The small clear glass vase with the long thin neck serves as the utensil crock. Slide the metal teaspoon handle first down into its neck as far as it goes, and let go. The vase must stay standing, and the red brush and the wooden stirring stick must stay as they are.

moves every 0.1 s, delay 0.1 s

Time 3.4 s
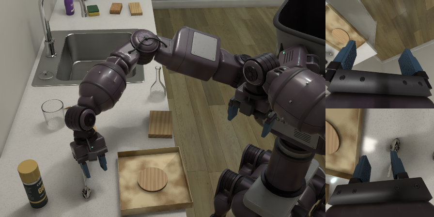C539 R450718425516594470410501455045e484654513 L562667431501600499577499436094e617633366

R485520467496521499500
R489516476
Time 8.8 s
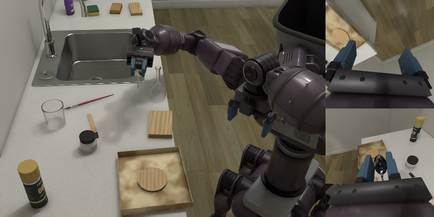C539 R482671511492510401400494507028e546705608 L561667431501600500577499436094e617633366

R522482555485503500500e535556490
R521484554484504499500e530558483
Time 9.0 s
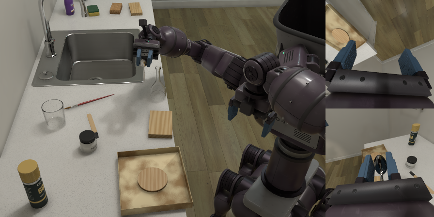C539 R487667523490500400401496510028e553716606 L562667432501600500577499436094e617633366

R521486554483504499500e526551480
R521488553483504499500e520552475
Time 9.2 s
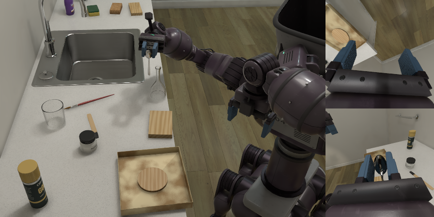C539 R491664533487488402401498514028e559727602 L561667431501600500577499436094e617633366

R520491551484504500500e518539478
R515495539490502500500e513523486
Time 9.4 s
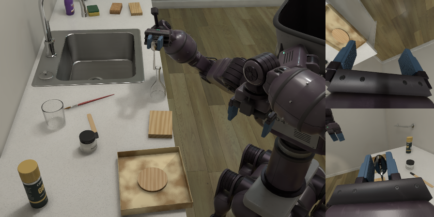C539 R495662543484477404401500517028e563736598 L562667431501600500577499436094e617633366

R511498528
R506499515
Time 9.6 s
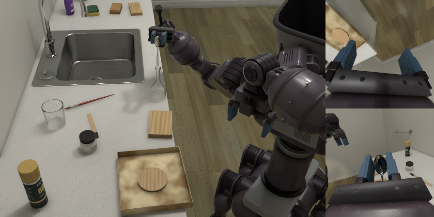C539 R497662549483474405401501517028e565738596 L562667431501600500577499436094e617632366

R502500506500500500500
hold
